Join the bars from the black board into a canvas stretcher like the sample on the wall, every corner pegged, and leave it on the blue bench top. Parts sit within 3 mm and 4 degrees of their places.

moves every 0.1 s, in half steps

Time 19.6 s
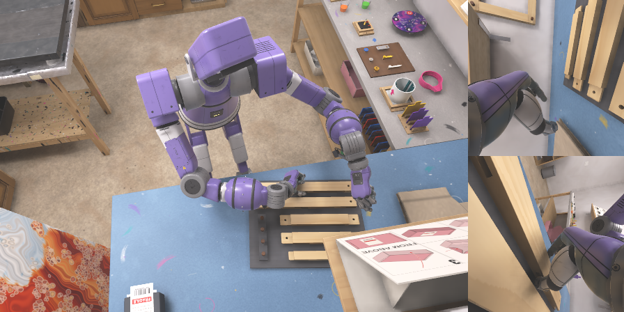C560 R553800388569572500501500600025t515517624i515571626m506544574r490540566e451760377 L603764357565571474537500593031t515485624i515422625m506456574r490460566e579756460

Rt501514498i502488497m500500497r500500497
R500490500t501518497i502483495
R500480500m500500497r500500497
R500468500t501517497i502483496m500500497r500500497
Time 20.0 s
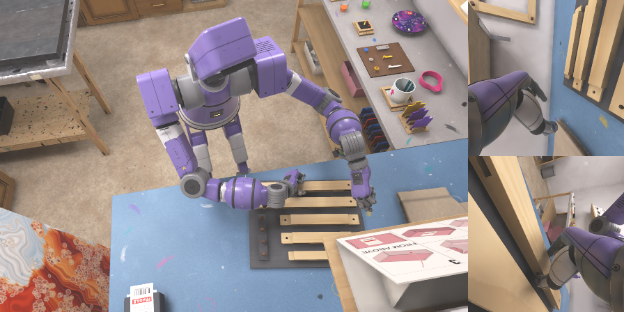C560 R553798388569572499501500600021t515520624i516569625m506544571r490540563e450760376 L603765357565571474537500593031t515485624i515422625m506456574r490460566e579756459

R500462500m500500497
R499440498m500500497r500500497
R497424492500504500500m500500497
R492426483500516500500i501483495m500500497r500501497
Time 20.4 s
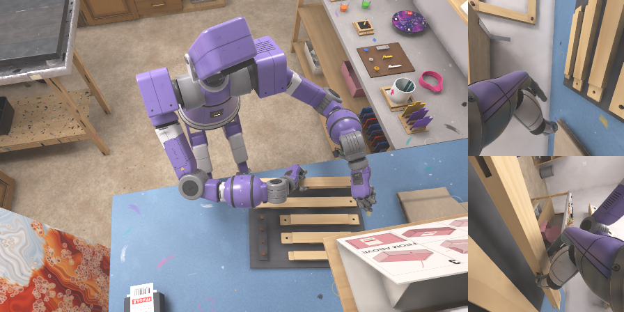C560 R553786388569572498502500600021t515520624i516569626m506544567r490540559e450756373 L604764357565571474537500593031t515485624i515422625m506456574r490460566e579756460

R486440473500530500500
R481454459500538500500m500500497r500501498
R475464448500540500500e450490475
R474476444500540500500
